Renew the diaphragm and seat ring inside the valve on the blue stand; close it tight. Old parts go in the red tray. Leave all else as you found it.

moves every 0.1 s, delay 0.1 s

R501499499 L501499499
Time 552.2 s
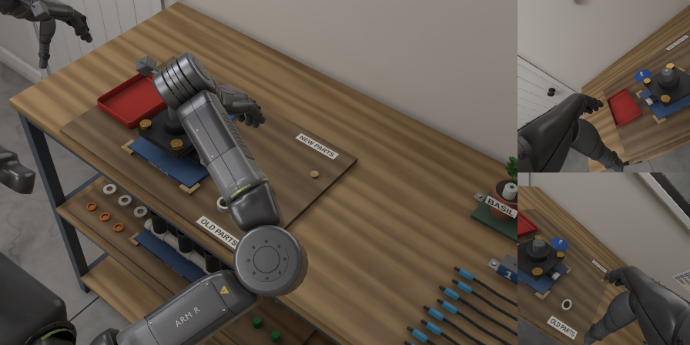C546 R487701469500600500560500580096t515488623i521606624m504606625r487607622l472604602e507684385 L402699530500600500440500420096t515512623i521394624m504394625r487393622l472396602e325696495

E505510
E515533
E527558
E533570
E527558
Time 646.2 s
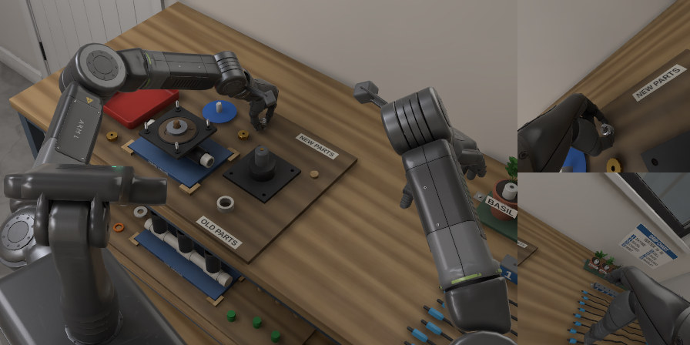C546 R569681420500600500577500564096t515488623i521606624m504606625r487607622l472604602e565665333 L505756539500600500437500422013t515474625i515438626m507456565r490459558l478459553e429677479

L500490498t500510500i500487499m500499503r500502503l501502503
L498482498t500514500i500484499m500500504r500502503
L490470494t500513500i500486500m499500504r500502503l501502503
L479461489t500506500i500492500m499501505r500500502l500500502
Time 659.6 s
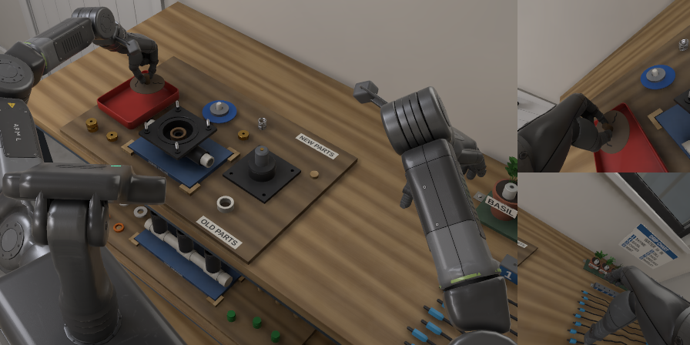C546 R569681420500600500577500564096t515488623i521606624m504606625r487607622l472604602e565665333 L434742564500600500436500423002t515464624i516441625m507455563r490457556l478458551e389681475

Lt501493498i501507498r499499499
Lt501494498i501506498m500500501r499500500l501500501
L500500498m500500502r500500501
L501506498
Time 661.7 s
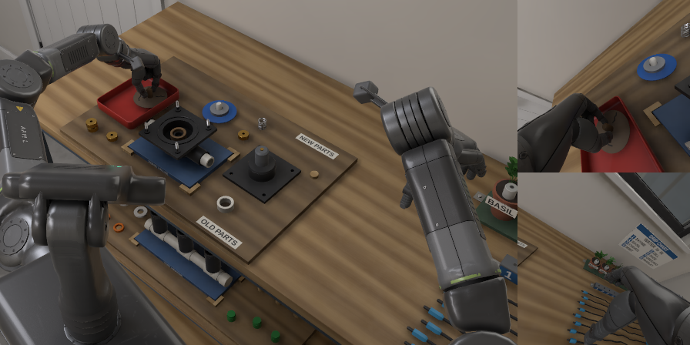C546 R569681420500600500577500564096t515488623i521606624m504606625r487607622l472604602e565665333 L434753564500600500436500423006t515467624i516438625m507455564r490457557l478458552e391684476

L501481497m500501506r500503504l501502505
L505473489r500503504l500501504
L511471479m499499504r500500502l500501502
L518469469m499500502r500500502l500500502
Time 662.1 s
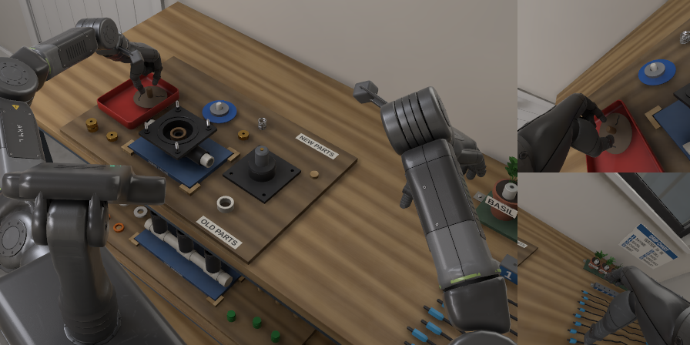C546 R569681420500600500577500564096t515488623i521606624m504606625r487607622l472604602e565665333 L435746561500600500436500423017t515475624i515431625m507456570r490460561l478460556e387680474

L523471461m500500502r500500502
L527474455m500500502
L528477454m500500502r500500502l500500502e483492488
L529480453r500500502
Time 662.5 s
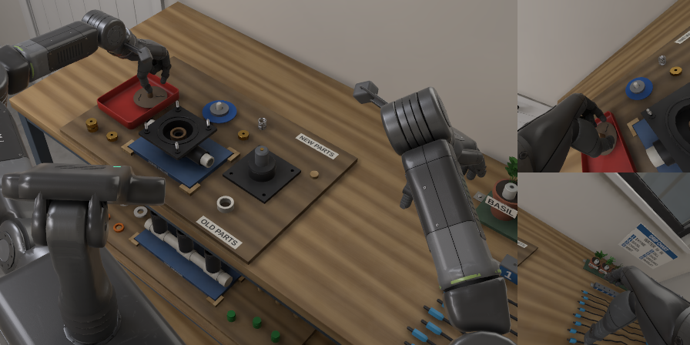C546 R569681420500600500577500564096t515488623i521606624m504606625r487607622l472604602e565665333 L445735546500600500436500423017t515475624i515431626m506456572r490460563l478460557e378677468

L529483453500501500500m500500501r500500502
L528490453m500500501r500500502
L526498455l501501501
L520508466
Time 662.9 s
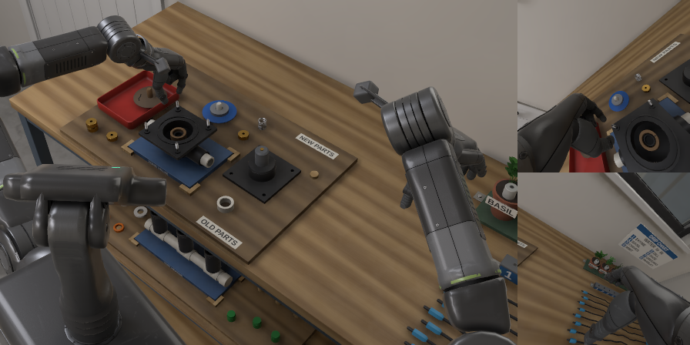C546 R569681420500600500577500564096t515488623i521606624m504606625r487607622l472604602e565665333 L456730529500600501436501424017t515475624i515431626m506456573r490460566l478460559e376673466

L513514479
L505512490
hold
hold
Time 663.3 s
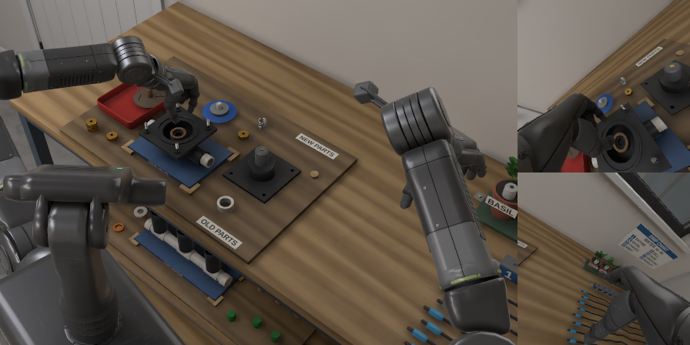C546 R569681420500600500577500564096t515488623i521606624m504606625r487607622l472604602e565665333 L461735521500600500436500424017t515475624i515431626m506456574r490460566l479461560e376673466

L500499499
hold
hold
Lt505498500i500497500m500500502
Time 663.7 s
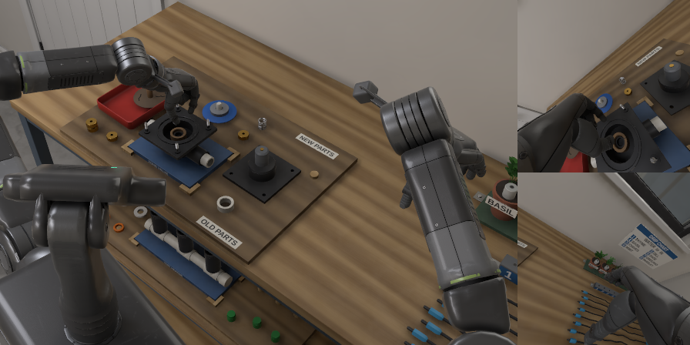C546 R569681420500600500577500564096t515488623i521606624m504606625r487607622l472604602e565665333 L461735521500600500435500424017t515475624i515431626m506456574r490460566l479461560e376673466

Lt528487498i499477500m499498518r500501505l500500501
Lt547466486i502453492m497474545r498493532l499500514
L500498498t545449469i506441479m496422543r494453553l492479540
Lt520441457i511454476m498402513r491408533l483436536
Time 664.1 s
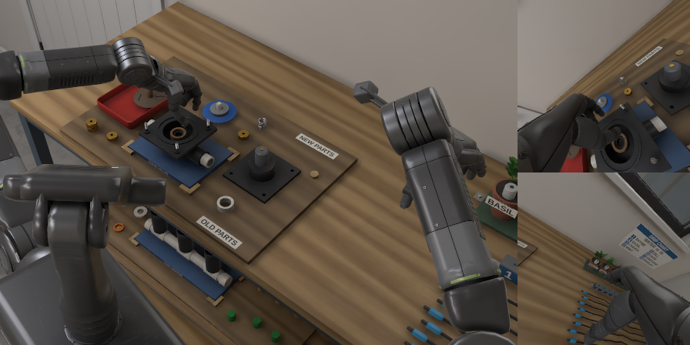C546 R569681420500600500577500564096t515488623i521606624m504606625r487607622l472604602e565665333 L461735521500600500435500424020t554454618i515396623m504444610r490459589l479462569e376673466

Lt495452462i509475482m501420481r494410501l479423511
Lt487472479i506491492r500447481l487443488
Lt493491493i501501501m501490491r501484488l497478487
Lt497507506i494522518m500518512r501504503l500496496
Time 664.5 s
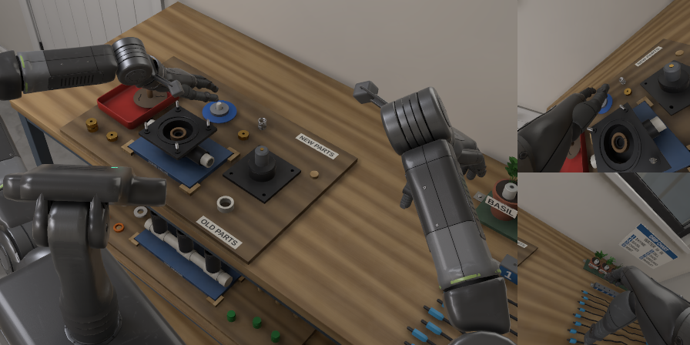C546 R569681420500600500577500564096t515488623i521606624m504606625r487607622l472604602e565665333 L461735521500600500435500424029t560398575i526360601m504348604r483362605l459384592e376673466

Lt494522513i491555527m500572519r502543517l503520512
Lt483535512i493578520m501600486r505586498l510557510
Lt470543501i498567505m502579456r506585460l517574480
Lt472536494i501538497m502535455r505549451l514554461
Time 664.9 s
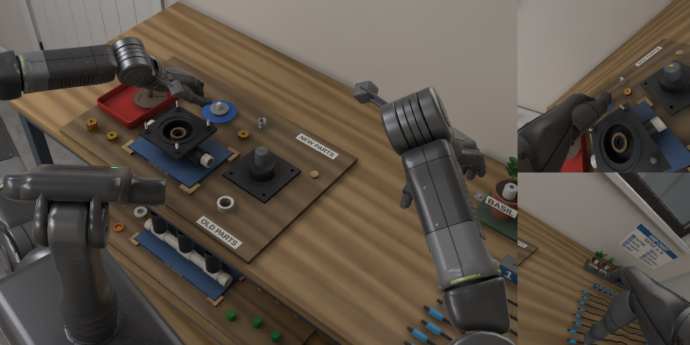C546 R569681420500600500577500564096t515488623i521606624m504606625r487607622l472604602e565665333 L461735521500600500435500424000t551418588i517413628m504422620r485411620l463408603e376673466

Lt482522494i501512497r502513469l509518464
Lt490509495i500502499m500501494r501502491l503502485
Lt493503497m500500498r500500494l501500494
Lt499482509
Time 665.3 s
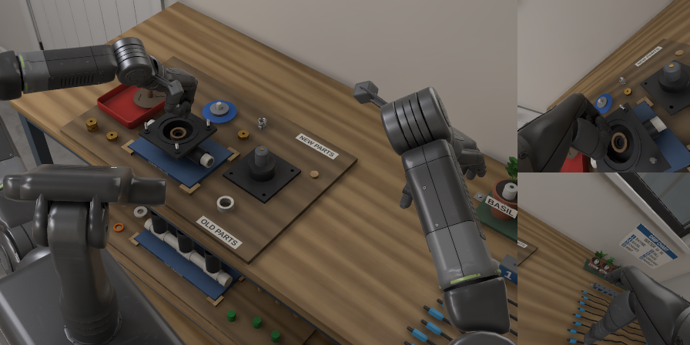C546 R569681420500600500577500564096t515488623i521606624m504606625r487607622l472604602e565665333 L461735521500600500435500424000t523456583i518452625m506457575r490461571l477461563e376673466

Lt500480512m500500499
Lt497498520
Lt496524525
Lt497535523
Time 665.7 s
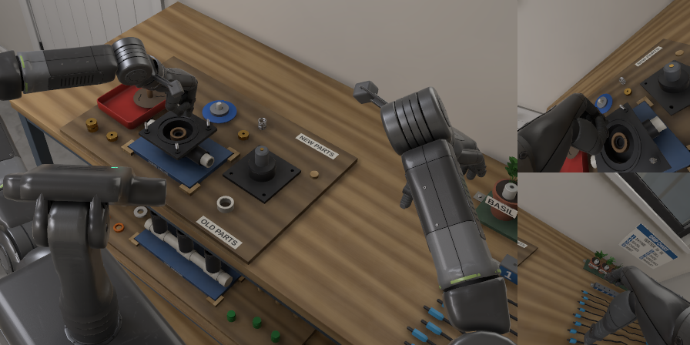C546 R569681420500600500577500564096t515488623i521606624m504606625r487607622l472604602e565665333 L461735521500600500435500424000t520451600i516441627m506456574r490460567l478461561e376673466

Lt497536517
Lt498528509
Lt498520505
Lt499513502
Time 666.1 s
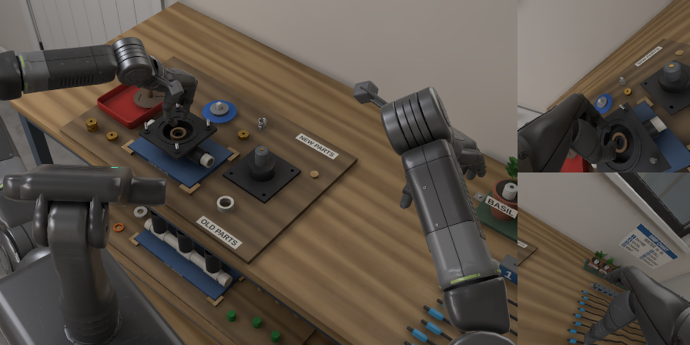C546 R569681420500600500577500564096t515488623i521606624m504606625r487607622l472604602e565665333 L461735521500600500435500424021t516492623i518456623m506456574r490460567l478461560e376673466

Lt499507501
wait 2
L500506499
L501513500
L501515500
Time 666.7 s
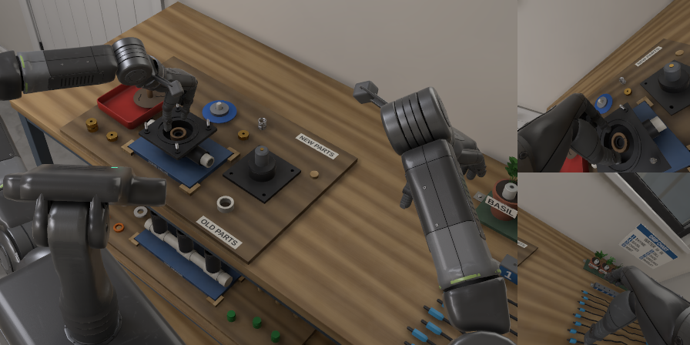C546 R569681420500600500577500564096t515488623i521606624m504606625r487607622l472604602e565665333 L461736521500600500435500424031t515502624i518456623m506456574r490460567l478461560e377673466

L501511499500500500500
L500505498
hold
hold
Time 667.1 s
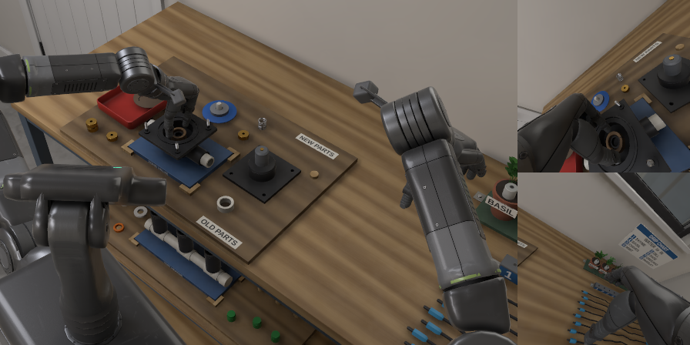C546 R569681420500600500577500564096t515488623i521606624m504606625r487607622l472604602e565665333 L461741521500600500435500424031t515502624i518456623m506456574r490460567l478461560e377674467

L500502499
L500506500
L500509500
L500508499
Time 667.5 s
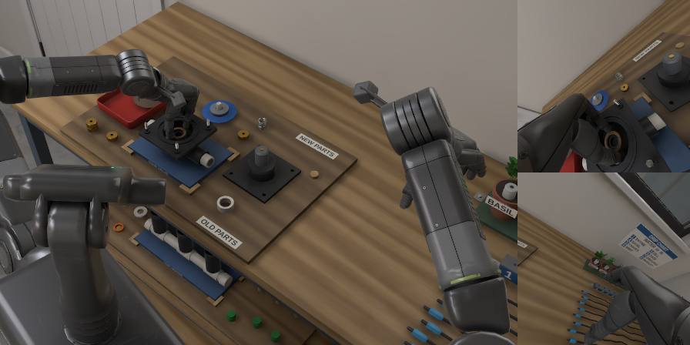C546 R569681420500600500577500564096t515488623i521606624m504606625r487607622l472604602e565665333 L461743522500600500435500424032t515503624i518456623m506456574r490460567l478461560e378675468

L499506498t501498501
hold
hold
Lt500499500
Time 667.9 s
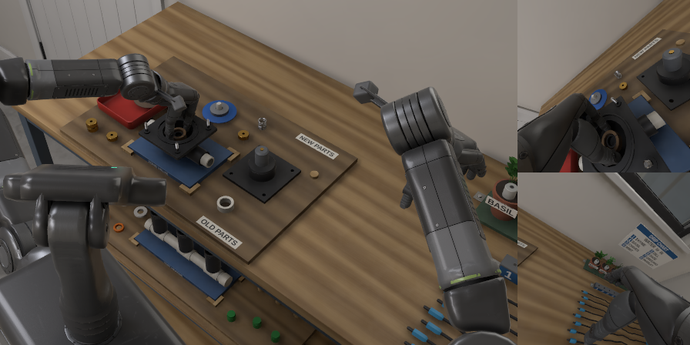C546 R569681420500600500577500564096t515488623i521606624m504606625r487607622l472604602e565665333 L461745522500600500435500424033t515503625i518455623m506456574r490460567l478461560e378675468

Lt500501500
Lt499496500
Lt497492501
Lt496492501
Lt496492501
hold
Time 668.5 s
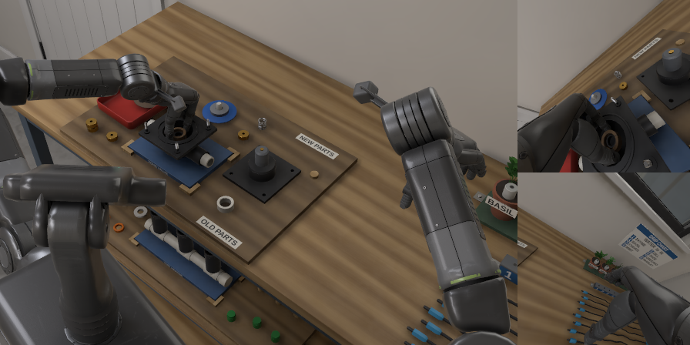C546 R569681420500600500577500564096t515488623i521606624m504606625r487607622l472604602e565665333 L461745521500600500435500424031t513501625i518455624m506456574r490460567l478461560e378675468

hold
Lt500494501
hold
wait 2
L500496499
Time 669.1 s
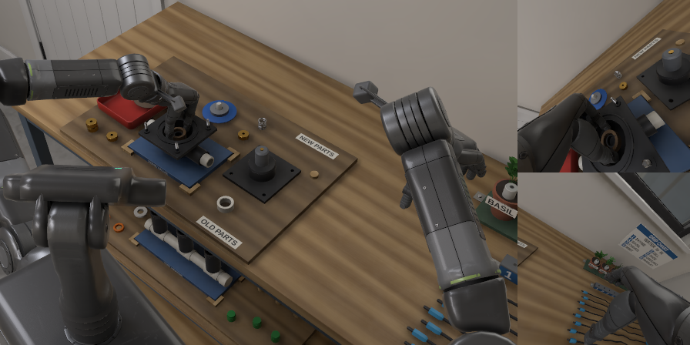C546 R569681420500600500577500564096t515488623i521606624m504606625r487607622l472604602e565665333 L461745521500600500436500424031t512501625i518454624m506456574r490460567l478461560e378675468

L500494499
L500492499
L500491498t502495501i500502499
L499491498
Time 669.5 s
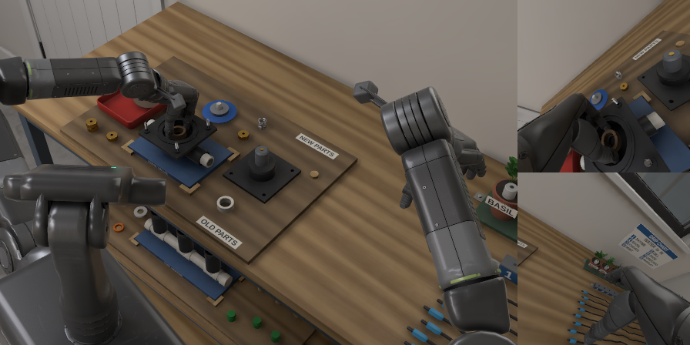C546 R569681420500600500577500564096t515488623i521606624m504606625r487607622l472604602e565665333 L461743522500600500436500424030t512500625i518454624m506456574r490460567l478461560e378675468

L499491497t503495501
L500488498t502494501
L499483500t500493501i501500500
L491479508500498500500t498493501
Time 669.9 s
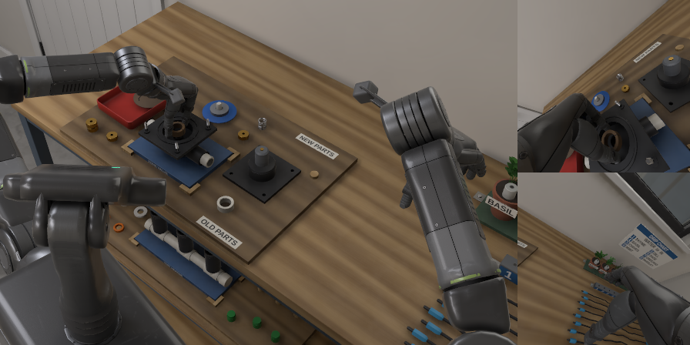C546 R569681420500600500577500564096t515488623i521606624m504606625r487607622l472604602e565665333 L461740521500600500435500424031t514501625i518455623m506456574r490460567l478461560e377675467

L482478518500496500500
L470485530500495500500
L462494539500494501500e494510499
L458502544500493501500e497511501
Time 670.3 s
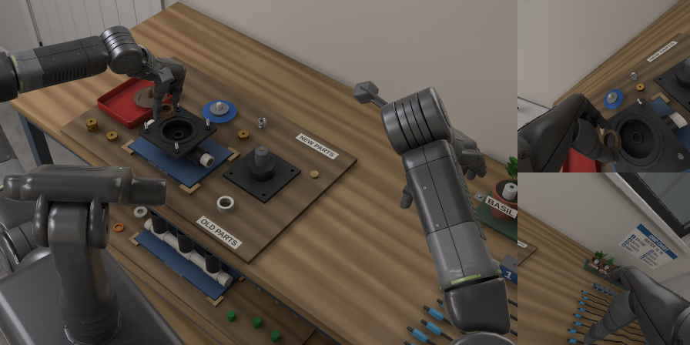C546 R569681420500600500577500564096t515488623i521606624m504606625r487607622l472604602e565665333 L450733532500600500440500420030t511500625i519454624m506456574r490460567l478461560e374677465

L458505545500492500500e501508503
L459509544500492500500
L459512543501492500500
L459515542501493501500
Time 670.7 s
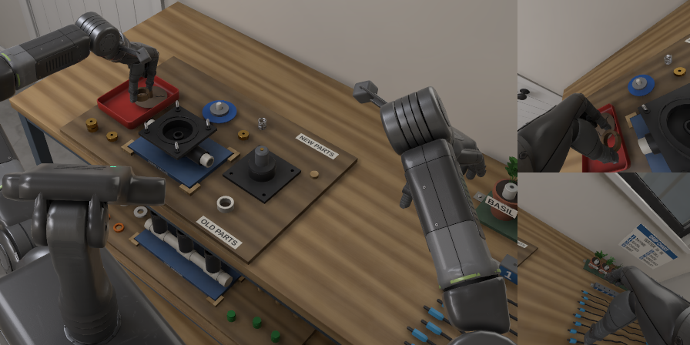C546 R569681420500600500577500564096t515488623i521606624m504606625r487607622l472604602e565665333 L436736548500600499448499415030t511500625i519454624m506456574r490460567l478461560e374680466

L461516540501493500500
L469516533501494500500
L477515525501495500500
L488509513
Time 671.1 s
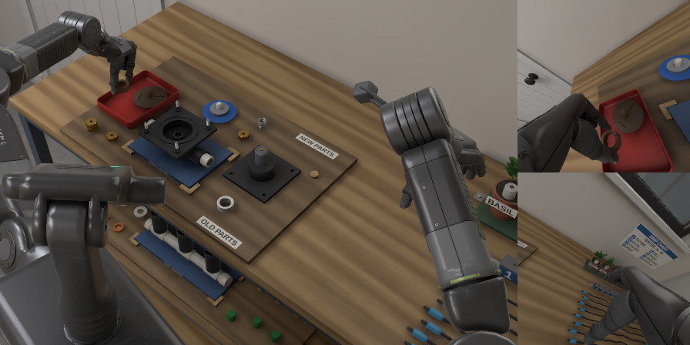C546 R569681420500600500577500564096t515488623i521606624m504606625r487607622l472604602e565665333 L421744564500600499456499410030t511500625i519454624m506456574r490460567l478461560e382681472

hold
hold
hold
hold
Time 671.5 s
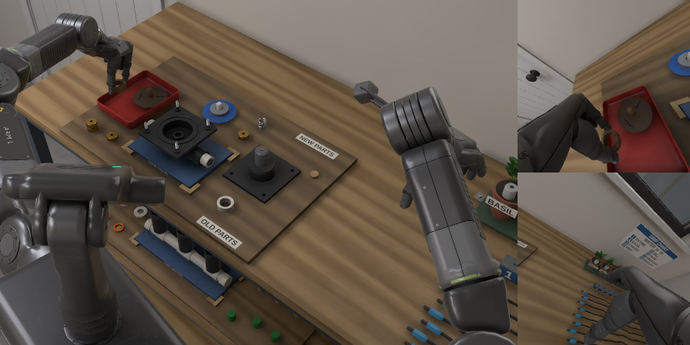C546 R569681420500600500577500564096t515488623i521606624m504606625r487607622l472604602e565665333 L420745566500600500457500410030t511500625i519454624m506456574r490460567l478461560e383682472

hold
L498507496
L497514494
L497520494
L499519496
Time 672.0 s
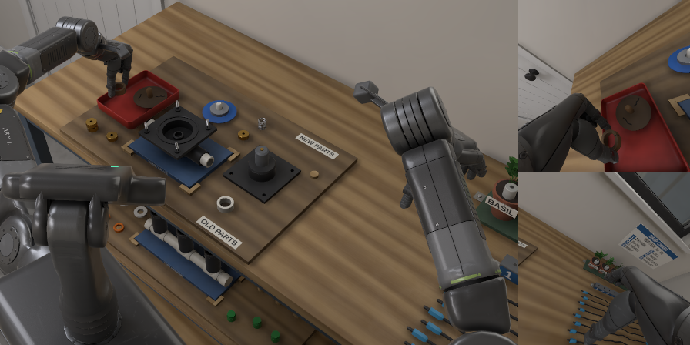C546 R569681420500600500577500564096t515488623i521606624m504606625r487607622l472604602e565665333 L419749565500600500457500410030t511500625i519454624m506456574r490460567l478461560e382683472

L500516498
L500511498
L500504499
L500500498
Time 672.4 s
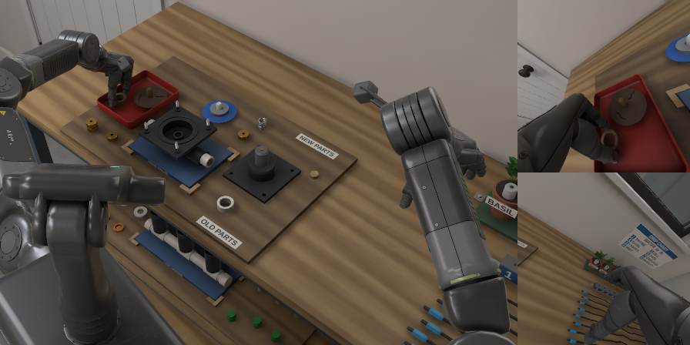C546 R569681420500600500577500564096t515488623i521606624m504606625r487607622l472604602e565665333 L419756564500600500457500410030t511500626i519454624m506456574r490460567l478461560e383685473

hold
hold
hold
Lt503501500i500503499
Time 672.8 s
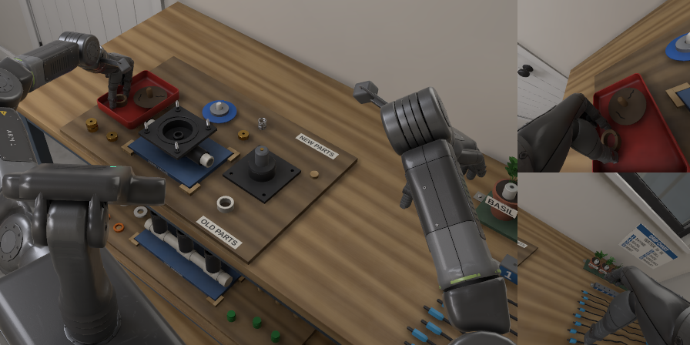C546 R569681420500600500577500564096t515488623i521606624m504606625r487607622l472604602e565665333 L419756564500600500457500410030t511500626i519454624m506456574r490460567l478461560e383685473

hold
Lt504501500
Lt503501500
Lt503501500
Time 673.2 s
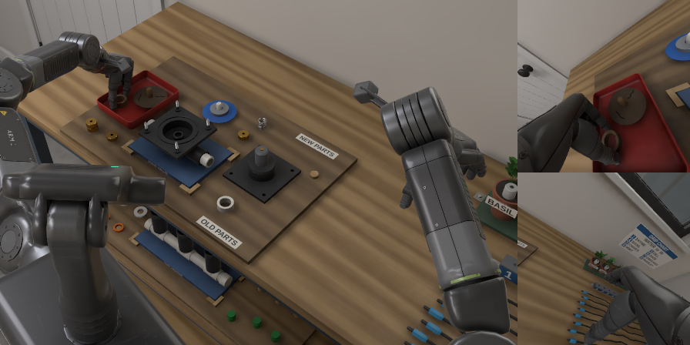C546 R569681420500600500577500564096t515488623i521606624m504606625r487607622l472604602e565665333 L419756564500600500457500410033t515503625i518455624m506456574r490460567l478461560e383685473

hold
hold
hold
hold
